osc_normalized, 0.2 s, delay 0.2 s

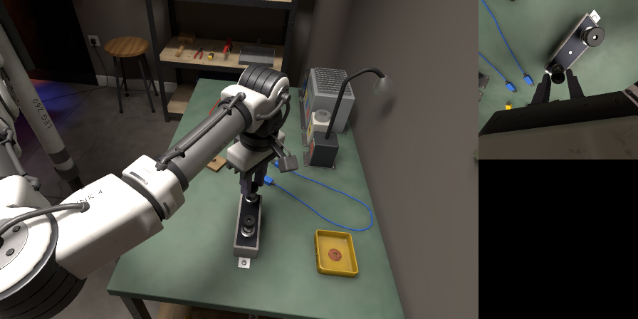R 689 152 960, 0 0 -100, -41 -91 0, 31. Base. Camera 782 -235 1408, -22 69 -69, 94 35 4

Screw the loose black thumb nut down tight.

[0.000, 0.000, 0.000, -0.002, 0.000, 0.647, 0.44, 0.000, 0.000, 0.000]
